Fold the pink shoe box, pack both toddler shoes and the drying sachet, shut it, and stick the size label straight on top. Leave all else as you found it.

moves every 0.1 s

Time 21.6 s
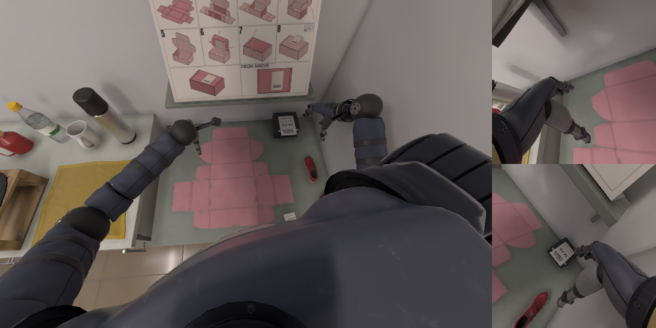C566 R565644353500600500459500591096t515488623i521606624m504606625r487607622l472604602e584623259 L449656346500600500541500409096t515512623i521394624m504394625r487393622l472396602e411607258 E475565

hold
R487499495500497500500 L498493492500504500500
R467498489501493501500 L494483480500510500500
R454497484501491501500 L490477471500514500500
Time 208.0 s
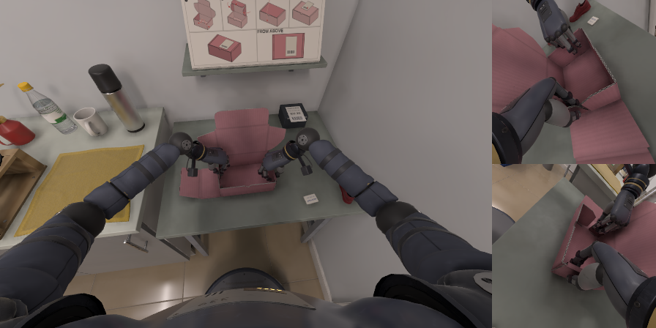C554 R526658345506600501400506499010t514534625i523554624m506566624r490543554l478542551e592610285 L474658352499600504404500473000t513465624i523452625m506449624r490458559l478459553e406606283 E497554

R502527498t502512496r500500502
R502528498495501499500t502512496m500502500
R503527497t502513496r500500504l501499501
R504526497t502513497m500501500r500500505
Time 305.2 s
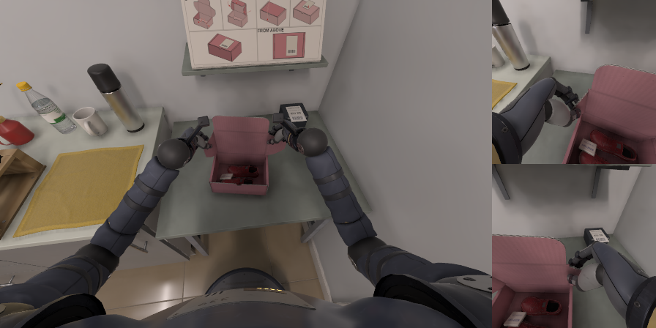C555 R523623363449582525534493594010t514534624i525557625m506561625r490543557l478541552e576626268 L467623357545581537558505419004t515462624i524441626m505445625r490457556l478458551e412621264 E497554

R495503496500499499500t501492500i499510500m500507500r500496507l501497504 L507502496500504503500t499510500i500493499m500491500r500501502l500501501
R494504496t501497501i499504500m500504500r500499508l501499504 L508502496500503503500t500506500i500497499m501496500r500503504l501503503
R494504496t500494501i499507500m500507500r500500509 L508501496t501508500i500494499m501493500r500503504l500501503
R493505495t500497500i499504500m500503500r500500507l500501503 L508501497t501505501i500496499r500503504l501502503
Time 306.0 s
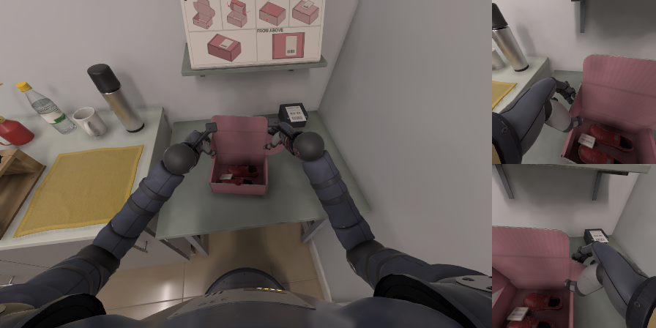C555 R520622360451583526534491594034t514522625i524572625m506572626r490541571l479539559e574627267 L470624354542583536556507417036t515477624i523423624m506429625r490460565l478461559e413622264 E497554

R487507495t501494500i500506500m500506500 L509500498t500504500m500496500
R486508495t501497500i500503500m500502500 L511500498t500505500i501499500m500495500
R484508496t500494500i500505500m501505499r500499499e495501499 L512500498i501501500
R482509497498498502500i500504500m501504499r500499498 L512500499t500505500i502501500m500495500
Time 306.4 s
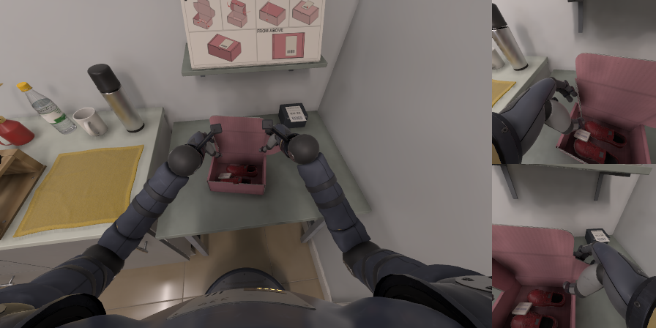C554 R516622358451583526534491593047t515517625i524578625m506579626r490541572l479539559e573627267 L474624353542583536556507418047t515483624i523417625m506423625r490460566l478461559e416623264 E497554

R486509499r500499497 L514501500
Rr500499497 L514502501
Rm500499500r500499496 L509501502i501501501
Rr500499496 Li501501501
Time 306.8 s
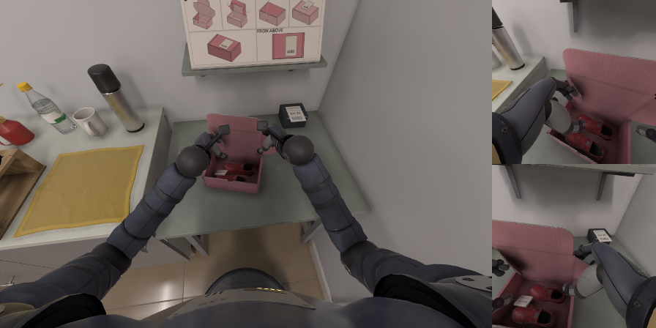C555 R514622357451583526534490594053t515513625i524581625m507582625r490540569l479539559e571628267 L478624352543583536555507417051t514486624i524419625m506420625r490460566l478461559e419624265 E497554

Rm499498500r500500495 L501501502
Li500501500
Rr500501497 Li500501500
hold
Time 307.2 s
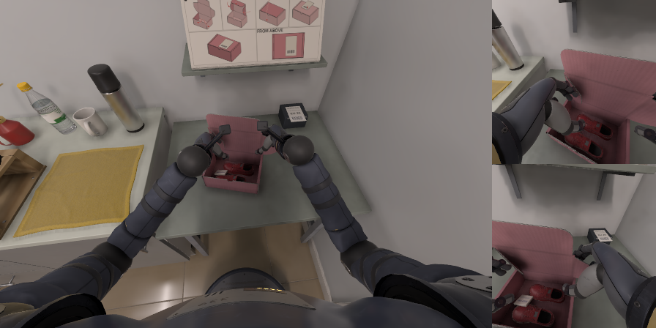C555 R514622357451583526534491594052t515513625i524581625m506581625r490540564l479539559e571628267 L479624353543583536555507417051t514486624i524420626m506420625r490460566l478461559e419624265 E497554

hold
Rr500501500
Rr500500501 L499501502
L499501503i499500500
Rr500500501 Li499499500
Rm501499500r500500501
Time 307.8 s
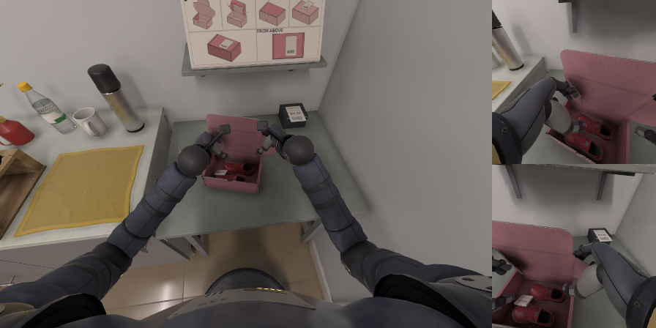C554 R513622357450583526534491594052t515513625i524581625m506581625r490540565l478539559e571628267 L479624353543583536555507417050t514486624i523421626m506420625r490460566l478461559e419623265 E497554

hold
Rr500500501 Li501498500
Rr500501501 L494503503500503500500t501503500i501495500m500497500
Rr500501501 L483505504500506500500i501494499
Rr500501501 L475506505499509500500t500506500i501491499m500495500
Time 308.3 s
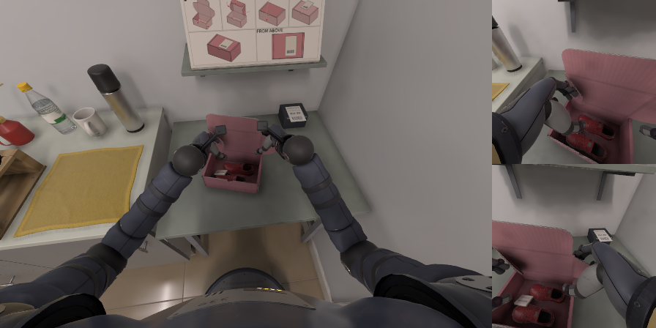C555 R513622357450583526533491594052t515513625i524581625m507581625r490540566l478539559e571628267 L475625353544583534551507414055t515488624i524418625m506418625r490460566l478461559e415623264 E497554

L472505506499511500500i500492499e465487493
Rm499498501r501500501 L470502511500511500500t500503500i500494500e464483496
L468499517500512499500
R497505502t501503500i500498500m500498500r500499500 L467498519501513500500i500502501
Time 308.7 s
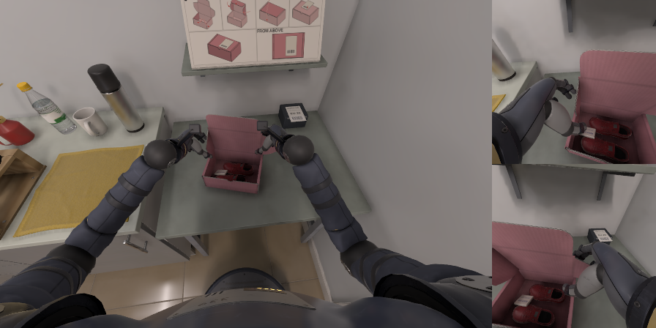C554 R513622357451583526534491594052t515513625i524581625m506580626r490540566l479539559e571628267 L463625357550583525536507407065t515492624i524410625m506414625r490460566l478461559e400615263 E497554

R499502503t501508499i499496500m500497499r500500498l500500498 L468498518504514500500i500504501
R504500503498500503500t500501500i500499500m500499499r500500499l501500500 L470497515506515500500
R510500503498502504500l500500501 L471497512507515501500
R515501502498503504500r500500501 L474496511508514501500
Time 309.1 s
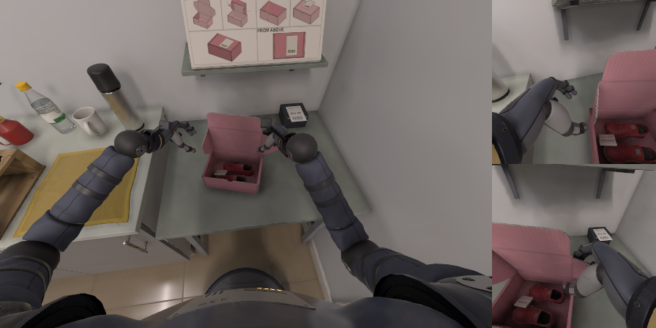C555 R516622358448582525535494593048t515516624i524579625m506580625r490540565l479539559e572627266 L450624363554582520514515402063t515492624i524414626m506414625r490460566l478461559e388605261 E497554

R517501502498504504500m500499500 L478496512508514500500
R517500502498504505500 L486496517508515499500
R516501503498504504500 L495496523509514499500
R512501502499503503500 L505495527509514498500
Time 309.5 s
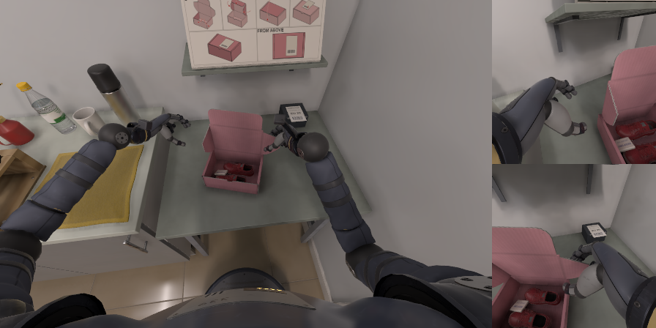C555 R523622359445579526541499591049t515515625i524579625m506579625r490540566l478539560e575628264 L444622371558579518492527404063t515492624i524414626m506414625r490460566l478461559e385599265 E497554

R507501501 L512494530509514497500
R502500500 L512494524507511497500
L507497511504505499500
hold
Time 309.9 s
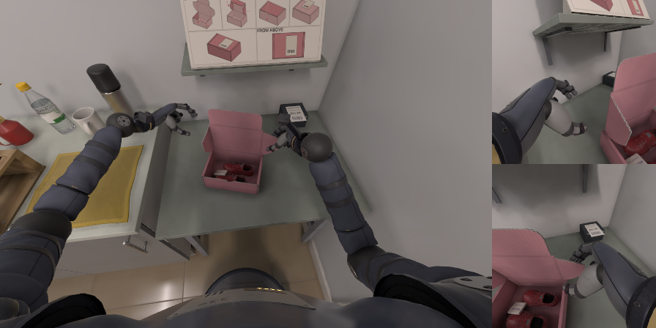C555 R524623359444579526542500591049t515515625i524579625m506579625r490540566l478539560e575628263 L448620381564575516479537409063t515492624i524414626m506414625r490460566l478461559e393601274 E497554

hold
hold
hold
L501500500
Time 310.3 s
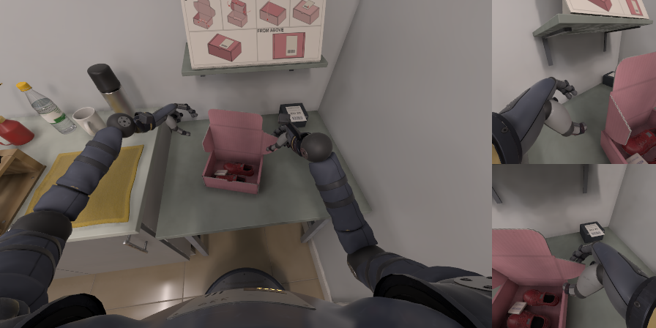C555 R524622359444579526542499591049t515515625i524579625m506579625r490540566l478539560e575628264 L448620381563576516479537409063t515492624i524414626m506414625r490460566l478461559e393601275 E497554

R501500501 L501499499
hold
L500500499
hold
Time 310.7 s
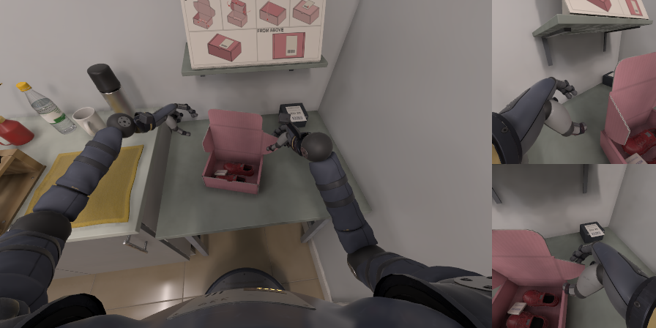C555 R524622359444579526542499591049t515515625i524579625m506579625r490540566l478539560e575628264 L448620380563576516479537409063t515492624i524414626m506414625r490460566l478461559e393601274 E497554

hold
R500501504500497500500t500504500i500496500m500496500 L504500497500501499500
R501502508500494500500t500505500i500495500m500495500 L507501494500502498500
R502502509500493500500t500505500i500495500m500495500 L509501494499502498500
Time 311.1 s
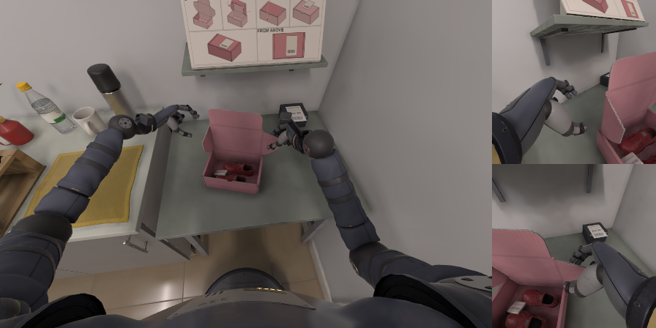C555 R525623361443579523536499593041t515519625i524575625m506575625r490540566l478539560e577627265 L450620379565574515478537410063t515492624i524414626m506414625r490460566l478461559e393601274 E497554

R502501509500493500500t500505500i500495500m500495500 L509501494499502498500
R502500506500495500500t500504500i500495500m500495500 L508501493500502498500
Rt500504500i500495500m500495500 L507501493500502498500
R499500499t500505500i500495500m500495500 L508501493499502498500
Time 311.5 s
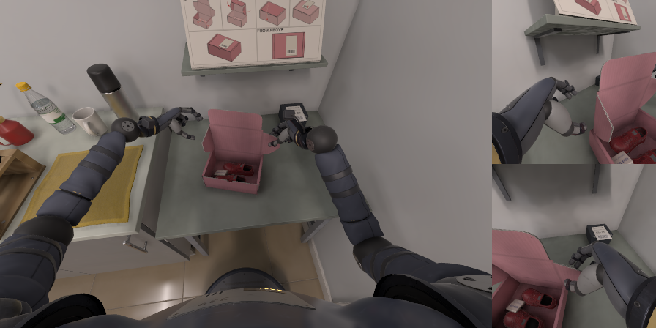C555 R525623363442579519531500595030t515524625i524569625m506569625r490540566l478539560e579625268 L454620376568573512477537410063t515492624i524414626m506414625r490460566l478461559e393603273 E497554

Rt500505500i500495500m500495500 L508501493499502497500
Rt500505500i500495500m500495500 L508501494499502497500
Rt500505500i500495500m500495500 L508501494500502498500
Rt500505500i500495500m500495500 L508501494500502498500
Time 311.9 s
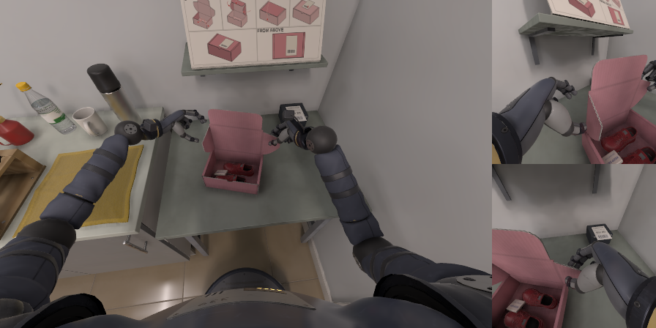C555 R525623363442579519531500595017t515530625i524563625m506562625r490540566l478539560e579625267 L457621373571570510475537410063t515492624i524414626m506414625r490460566l478461559e394604271 E497554

Rt500505500i500495500m500495500 L507501494500502498500
Rt500505500i500495500m500495500 L504500496
Rt500505500i500494500m500495500
Rt500505500i500494500m500495500
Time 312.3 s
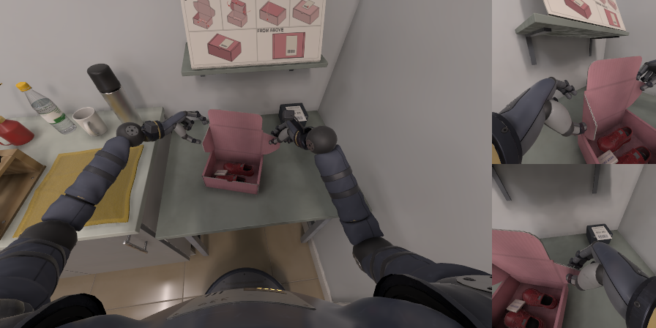C555 R525623363442579520531499595005t515536625i524556626m506557626r490540566l478539560e579625267 L459621371572569509475537411063t515492624i524414626m506414625r490460566l478461559e395605271 E497554

Rt500506500i500494500m500500499 L501501500499501500500
Rt500506500i500495500 L507501498498506498500
Rt500504499i499497499m500497499 L513501497497511495500
Rt501513494i497492496m500491497r500500498l501500498 L515501496496513494500
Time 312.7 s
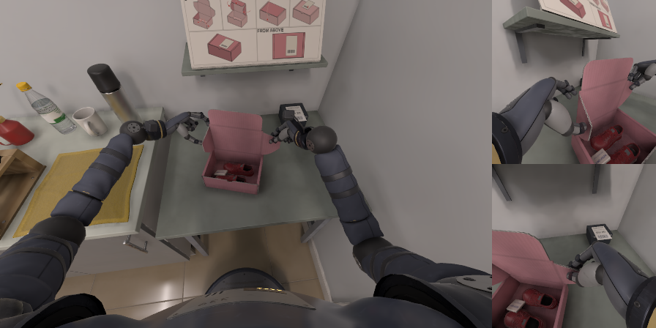C555 R525623363442579520531499595000t515539625i524552626m506555625r490540566l478539560e579625268 L463621370575566498466536413063t515492624i524414626m506414625r490460566l478461559e398606274 E497554

Rt502522490i496488494m499488495r500500497 L516501496497513495500
Rt503527487i497489494m499489495r500500497l501501497 L516501497497512496500
Ri498491495m499491496r500500497 L516501497496511497500t500496500i500503500m500504500
Rt504526488i498490494r500500497l501500498 L511501499497507499500t500495500i500504500m500505500
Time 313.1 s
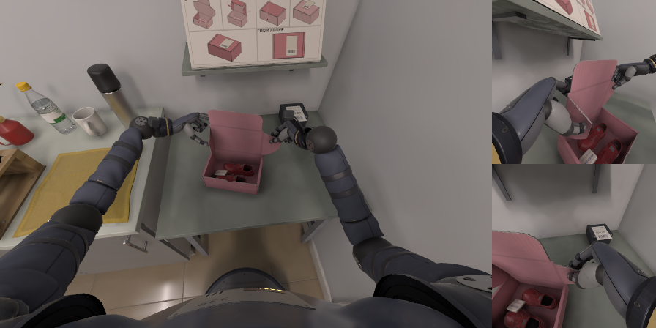C555 R525623363442579519531500595000t515540624i524551625m507553625r490540562l479540556e579625267 L470622368577561481453533418060t514491624i524415626m506416625r490460566l478461559e405605280 E497554

Rm499490495r500500497l500500498 L505500501t500495500i500504500m500505500
L501500501499499500500t500501500i500504500m500505500e498497501
Rt504524489r500500497l500500498 L501501501i500499500m500505500
L501501501499499501500m500505500
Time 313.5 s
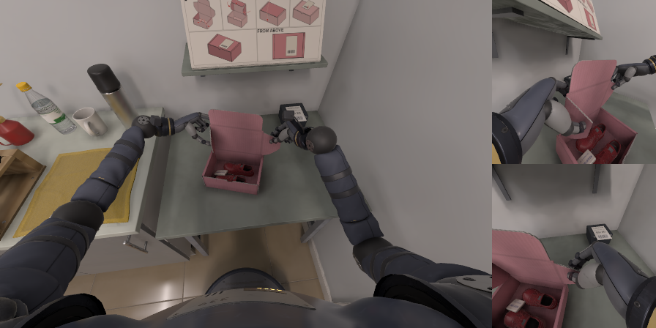C555 R525623363442579519531499595000t515540624i524552625m507553625r491540559l479540554e579625267 L470622369577561480454532417055t514490624i524417626m506423625r490460566l478461559e405604282 E497554

Rr500501497l500501498 L502501501499499501500m500505500
L502500502499499501500m500505500
Lm500505500
Rr499501499l500501499 L501500501499499500500m500505500
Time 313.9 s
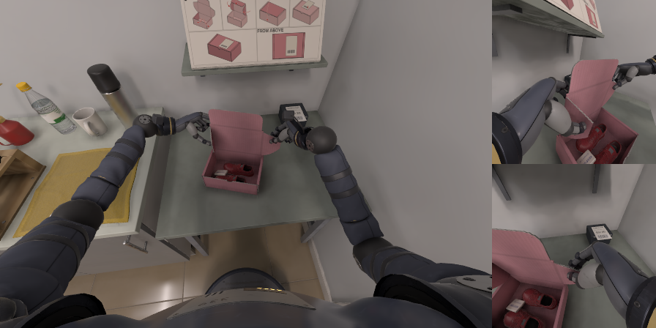C555 R525623363442579519531499595000t515540624i524552625m507553625r491541557l479541552e579625267 L471622369576561480454530416054t514491624i524416626m506429625r490460566l478461559e405604283 E497554

L502501501499499500500m500505500
L502501502499499501500t501497500m501500500
Rr500502499l500500499 L502501502t501490500i500503500m500502499r500500499
L502500501499499500500t501491500r500499498l501500499
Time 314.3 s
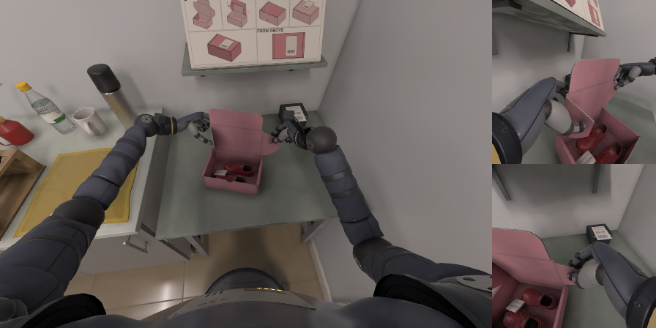C555 R525623363442579519531499595000t515540624i524552625m507553625r490542556l478542551e579625267 L472623370576562480455529416050t515489624i524417626m506431625r490460566l478461559e406604283 E497554

L502500501499499500500t500491500i500504500m500503499l501500498
L501500501499499501500t500494499i500504499m500505499r500500498
L502500502t500494499i500504499
Lt500495500i500504500m500505500l500500499
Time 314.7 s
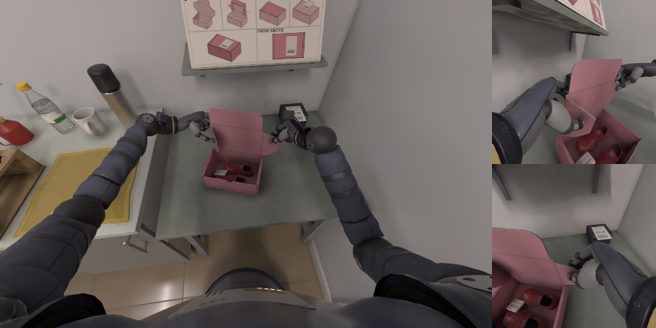C555 R525623363442579519531499595000t515540624i524552625m507553625r490543556l478541551e579625267 L472623371576562480456527415038t515482624i524423625m506435624r490460563l479461557e406603284 E497554

L502501501499499500500t500494499i500503500m500505499r500499499
L502501501499499501500t500493499i500504500m500505499l500500499
L502501501499499501500t500492499i500504500m500506499r500499498
L501501501t501492499i499504500m500506499l500499499
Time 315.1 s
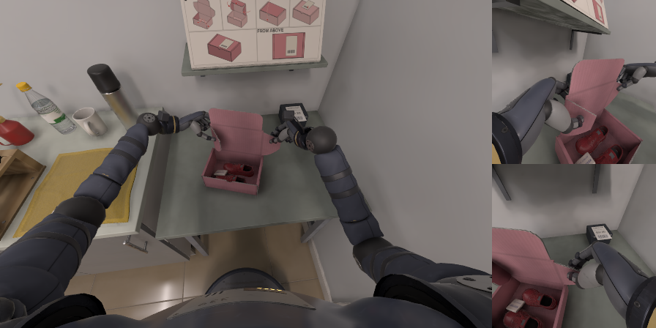C555 R525623363442579519531500595000t515540624i524552625m507553625r490543556l478541551e579625267 L473623371576562481457525413029t515477624i524427625m506439624r490459561l479460556e406603284 E497554

L502501501499499500500t501491499i499504500m500507499l500499499
Rt505524489m498489494 L502501501t501490498i500505499m500508498r499500499
L502501501499499501500t500490498i500505499m499508498l500500499
Lt500489498i500505499m499508498r500500499
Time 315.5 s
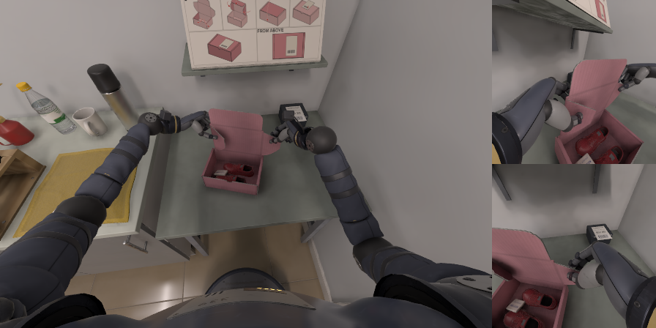C555 R525623363442579519531499595000t515540624i524552625m505553624r490543556l478541551e579625267 L474623372575563481458524413017t516471623i523433624m506443624r490459560l478460555e407603284 E497554

L500500500t500490498i500504500m499508498r500500498l500500498
Lt500490498i500504500m500509497r500499498
Li500504500m500510497r500499498l501499498
Lt500490497i499504499m500510496r500499498
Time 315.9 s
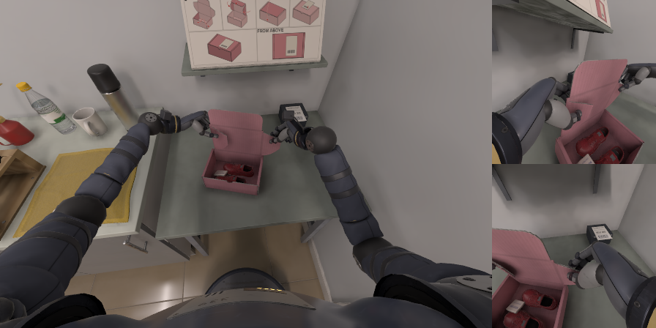C555 R525623363442579519531499595000t515540624i524552625m504553624r490543556l478541551e579625267 L474623372575563481458524413007t516465623i523439624m506447624r490458558l479459553e407603285 E497554

Lt499498500i500499500m499506498r500499498l500499498
Lt499497499i500499500
R501499499 Lt499495498i501500500m499506497
Lt500492497i500503499m500507496
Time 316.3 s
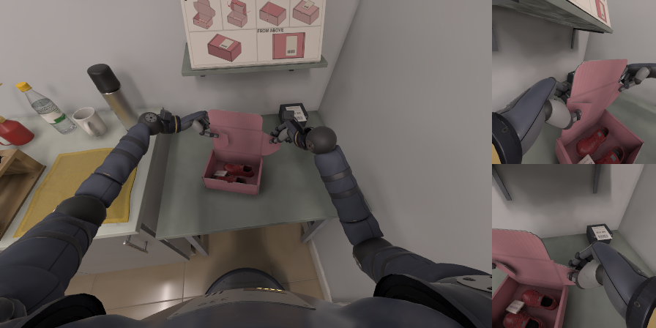C555 R525623363442579519531499595000t515540624i524552625m504553624r490543556l478541551e579625267 L474623372575563481458524413006t516464622i523439624m506448624r490457556l478458551e407603285 E497554

Lt499495499i500501500m500506497r500500499
Lt499493498i499501500m500507496
Lt499495499i500499500m499506497
R501499500500501500500 Lt499492497i500502499m499508496
R502499500500503500500 L499500499500497500500t499495498i500500499m499507497
R502499502500504500500 L499500498500495500500t499493497i500501500m500508496
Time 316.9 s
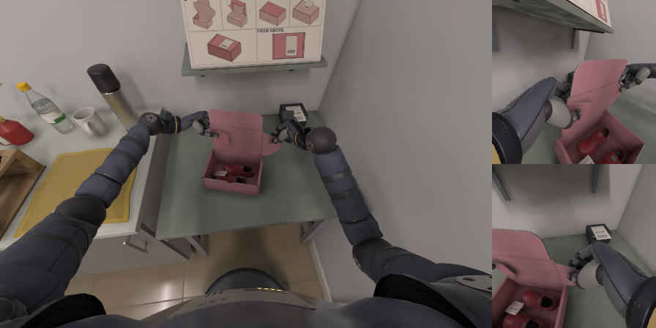C555 R525623363442579520532500595000t515540624i524552625m504553624r490543556l478541551e578625267 L474623372576563481458524412004t516463622i523440623m506448624r490457556l478458551e406603284 E497554

R502499506500504500500 L499500497499493500500t499491497i500502500m499509495
R502499510500504500500 L499500497499492500500t500488495i499503499m499511493
R502500511500504500500 L499500497500492500500i499503499
R502500510500504500500 L499500497500492500500t500485494i499507498m499515493
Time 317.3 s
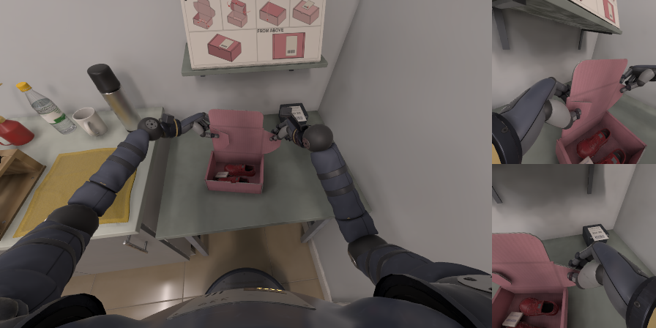C555 R525623366443579523537500593000t515540624i524551625m504554625r490543556l478541551e576625269 L474624371577563489468523408003t516463622i522441623m506448624r490457556l478458551e403605279 E497554

R501500509500505500500 L499500497500493500500t499485495m499514493
R501500507500505500500 L500499497500494500500m498514493
R501500504500504500500m501487493 L500500498500495500500t498483494i500506498m498514492
R499501499500504500500 L500500499500497500500i500507498m499515492
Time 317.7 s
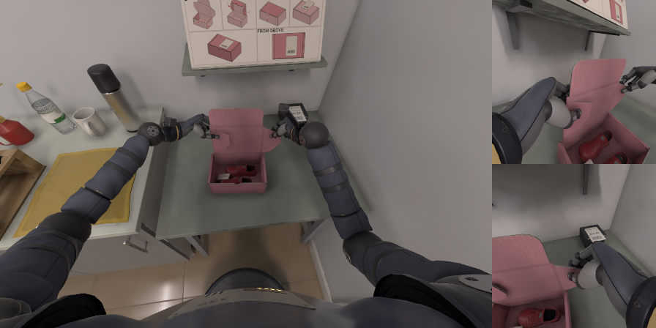C555 R526623370445579527543500590000t514540624i524551625m505555625r490543556l478541551e573625271 L474623370578563498478524405002t517463623i522443623m506450624r490457556l478458551e400606276 E497554

R497501493500505500500
R494501489500505500500 Lt497489497i500503500m498511495
R491501488500504501500 Lt497487495m498511494
R488501489500503501500e495503495 Lt498484494i499503498m498512493
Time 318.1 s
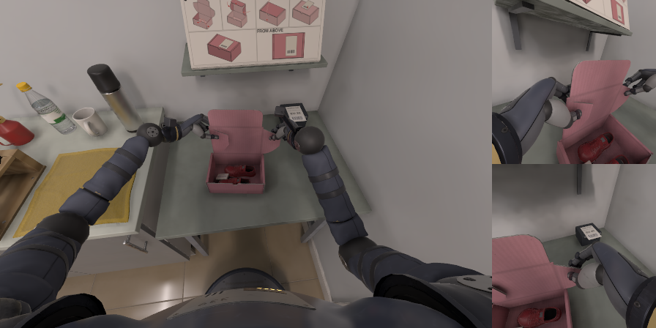C555 R525623366447579531550499587000t515541624i524551625m508555625r490543556l478541551e570627268 L473623371578563499479524405002t516465623i523444624m506451625r490457556l478458551e399606276 E497554

R486501491500502500500e498501498 Lt499481493i499505498m499513492
R487501494500501501500e498501500 L504501499t500480493m499514492
R490501496t507522491i496488495m497485492e498501500
hold
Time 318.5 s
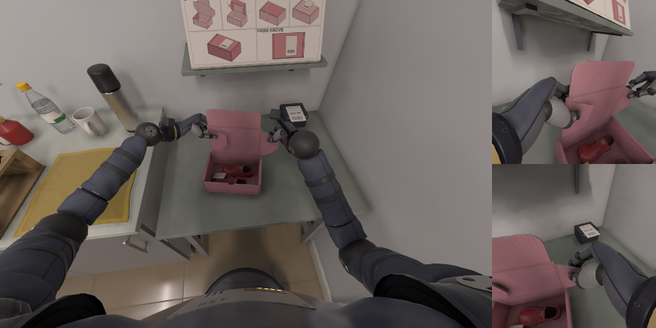C555 R522623364448579533553499585000t514542623i524552625m508555625r490543556l478541551e570627267 L472623371578563499479524405002t514464623i523445623m505451625r490457556l478458551e398605275 E497554

hold
hold
hold
R495501500500504500500e500499503 L503501499500498500500
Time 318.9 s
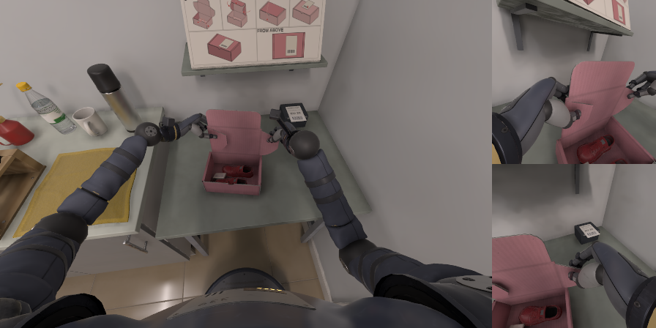C555 R522623364448579534554499584000t513542624i523552625m507555625r490543556l478541551e571627267 L472623371577563499480524405002t514464623i523444623m505450625r490457556l478458551e398605275 E497554

R498501502500509500500t509521490i497487494m498484491e502497505 L501501499500496500500
R497501503500510500500e499497506 L500501499499495500500t501481493i499505498m499515491
R496501504500509500500e496498507 L501501498499495500500
R496500505500508500500e494498508 L501501498500494500500e493498495
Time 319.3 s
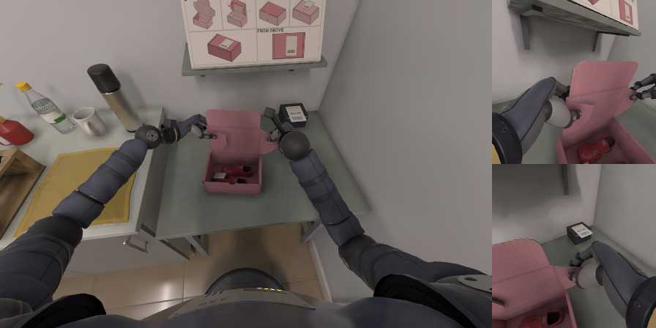C555 R523623365454579541565498576000t514541623i523551625m510555625r490543556l478541551e571626269 L471623370577564505487523404002t515464623i523444623m507450626r490457556l478458551e397605273 E497554

R495500505500508501500e494497509 L502501497500494500500
R495500506500508501500t509522491i498490496m495483490e494496509 L502500496500493500500
R495500506500507500500e494496510 L502500496500493500500
R494501506500507500500t510522491m495481489e493496510 L503501496500493499500
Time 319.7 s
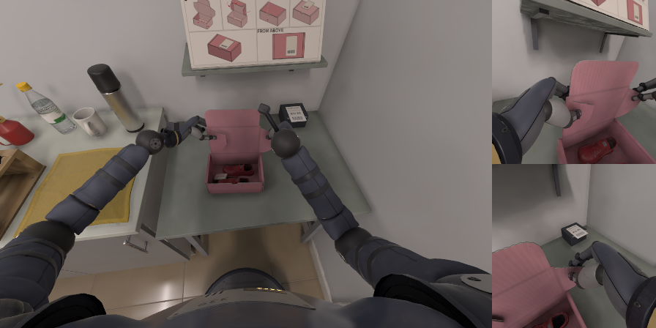C555 R522623368459579546574498568000t513541623i524551625m508557626r490543556l478541551e569625273 L471623370576564513497523403002t516464623i523445623m508450626r490457556l478458551e394605271 E497554

R494501506500508501500e492496510 L503500497500494499500
R494501505500508501500e492496510 L504500497500494500500
R493501504500508500500t511521490m496480488e492496511 L504500497500494500500e504508494
R493501502500509500500e493494512 L504500497500495499500
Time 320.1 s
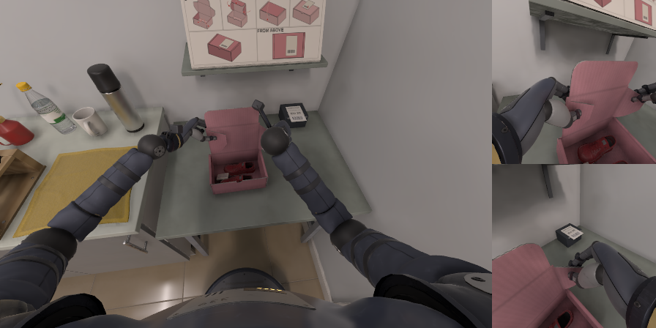C555 R520623370465578552582498557000t514542623i524551625m507556626r490543556l478541551e566623277 L471623369574564520506523403002t516464623i523445623m508450626r490457556l478458551e395608268 E497554

R493501501499509501500e494493512 L503500498500496499500
R495501501499506501500e496495508 Lt499482493m497516490
Rt512522490m498482489
hold
R499501500500500500500
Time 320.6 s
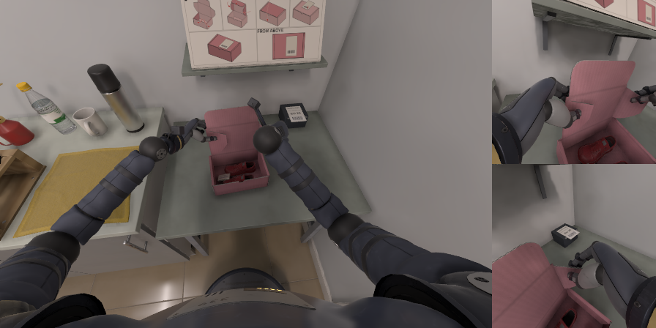C555 R519623371469578554586499551000t515541624i524551625m508555625r490543556l478541551e565621281 L471623368574564522509523403002t515464623i522444623m506450625r490457556l478458551e396609266 E497554

hold
R498501500
Rt509517493i497492496m497486492
R497501498499499499500t503506498i499497499m499495498
R497502496499498498500t500499500i500501500m502501500 Lm498517489
